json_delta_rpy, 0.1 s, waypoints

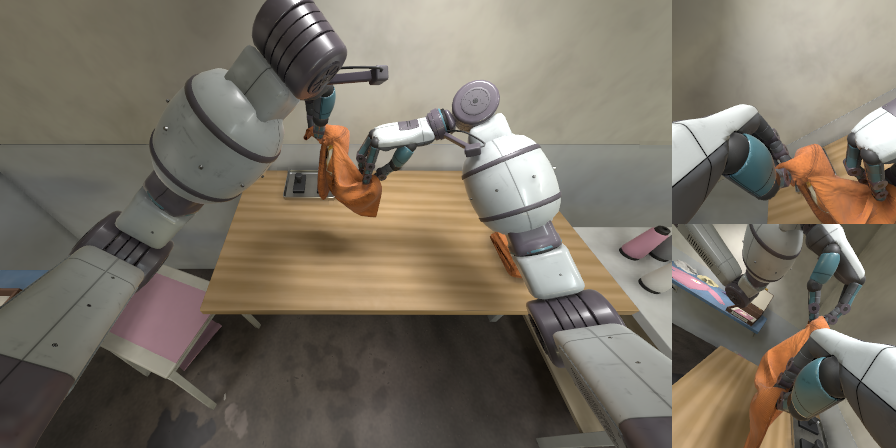R 701 -84 278, 3 37 -93, 6 93 37, 0, tips 20 47 154, 31 65 156, 6 62 153. L 710 35 398, 24 2 -97, -97 -10 -24, 1, tips 19 -49 151, 29 -71 154, 6 -71 154. Base. Head 0 48. Camera 189 0 672, 67 0 -74, 0 -100 0

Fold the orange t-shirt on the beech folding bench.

{"right": {"position": {"x": -0.1, "y": -0.1, "z": 0.2}, "rotation": {"roll": -0.5, "pitch": -0.1, "yaw": 0.0}, "grip": 0.46, "thumb": {"thumb_x": 2.3, "thumb_y": -30.6, "thumb_z": -0.4}, "index": {"index_x": -1.3, "index_y": 29.8, "index_z": -0.9}, "middle": {"middle_x": -0.3, "middle_y": 30.0, "middle_z": 1.9}}, "left": {"position": {"x": 0.7, "y": -0.7, "z": 0.4}, "rotation": {"roll": 0.2, "pitch": 0.1, "yaw": -0.4}, "grip": 0.00, "thumb": {"thumb_x": 6.1, "thumb_y": -21.1, "thumb_z": -9.1}, "index": {"index_x": 0.2, "index_y": 16.4, "index_z": -6.7}, "middle": {"middle_x": 0.0, "middle_y": 7.4, "middle_z": -3.6}}, "base": {"forward": 0.5, "left": -0.4, "turn_left": 0.0}, "head": {"pan": -0.3, "tilt": 0.0}}
